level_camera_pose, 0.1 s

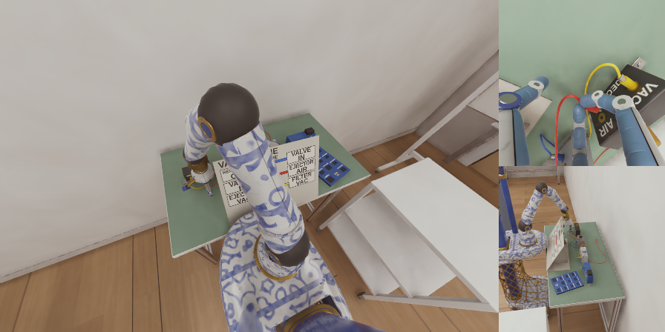R -199 670 396, -7 99 15, -42 -17 89, 38, tips 0 -63 147, 8 1 137, -9 0 137. Base. Head -22 54. Camera 718, 0 81 59, 100 0 0
R450667349493599515458483589038t500500500i500500500m500500500 B500500500 E500500

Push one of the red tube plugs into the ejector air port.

R450668349493598516459482589023i492498495m509500495
